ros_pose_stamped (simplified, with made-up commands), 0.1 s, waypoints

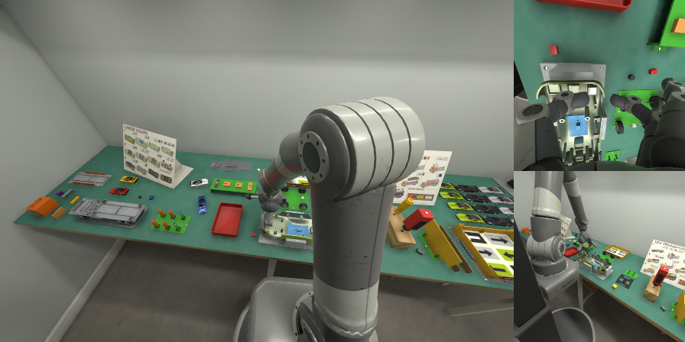R 464 137 99, 16 -1 -99, 99 -4 16, 33, tips 0 -28 158, 30 110 168, 0 28 160, -30 111 168. Base. Camera 20 163 810, 70 5 -71, 8 -100 0
pose: {position: {x: 0.4639, y: 0.1366, z: 0.0990}, orientation: {x: 0.721, y: 0.688, z: 0.055, w: 0.062}}
gripper: {position: 0.0328}
thumb: {thumb_x: 0.0000, thumb_y: -0.0282, thumb_z: 0.1584}
index: {index_x: 0.0303, index_y: 0.1101, index_z: 0.1677}
middle: {middle_x: 0.0000, middle_y: 0.0279, middle_z: 0.1604}
ring: {ring_x: -0.0303, ring_y: 0.1111, ring_z: 0.1682}
base: {forward: 0.0000, left: 0.0000, turn_left: 0.000}

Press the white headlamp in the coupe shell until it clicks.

pose: {position: {x: 0.4776, y: 0.1379, z: 0.1008}, orientation: {x: 0.726, y: 0.688, z: 0.009, w: 0.014}}
gripper: {position: 0.0390}
thumb: {thumb_x: 0.0000, thumb_y: -0.0321, thumb_z: 0.1583}
index: {index_x: 0.0303, index_y: 0.1206, index_z: 0.1603}
middle: {middle_x: 0.0000, middle_y: 0.0306, middle_z: 0.1604}
ring: {ring_x: -0.0303, ring_y: 0.1231, ring_z: 0.1592}
base: {forward: 0.0004, left: 0.0000, turn_left: -0.001}
